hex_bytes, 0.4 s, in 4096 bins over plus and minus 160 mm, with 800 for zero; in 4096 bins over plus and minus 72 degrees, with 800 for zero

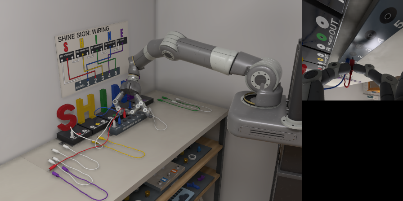R -137 733 1538, -21 82 -54, 97 8 -24, 4, tips 0 -17 159, 30 127 155, 0 11 162, -30 125 157. Base. Camera 804, 0 40 92, 100 1 0

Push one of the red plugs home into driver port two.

82E7F684980A8077F9FFF800800800800800800800800800800800800800800800
